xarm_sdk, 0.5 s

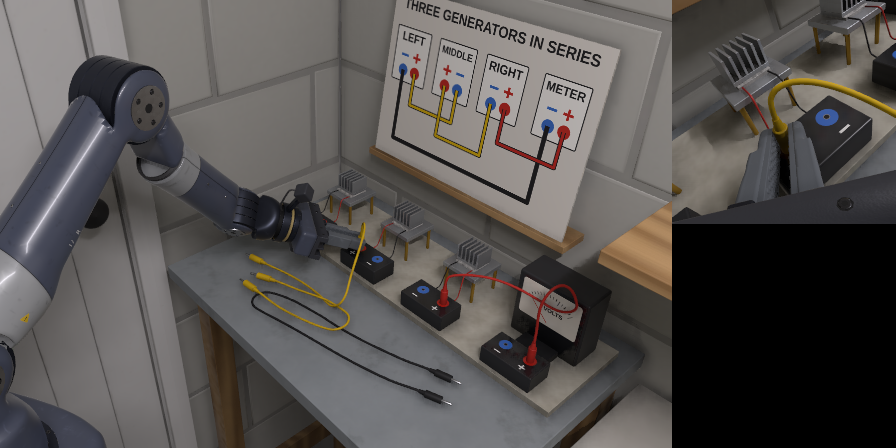R 652 -292 60, 44 -81 -39, -88 -48 -1, 11. Camera -298 -570 760, 79 26 -56, 32 -95 0
arm.set_servo_cartesian([651.6, -291.6, 59.8, -179.0, -67.3, -62.3])
arm.set_gripper_position(82)

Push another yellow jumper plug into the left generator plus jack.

arm.set_servo_cartesian([651.6, -291.9, 60.1, -179.4, -67.8, -61.9])
arm.set_gripper_position(198)
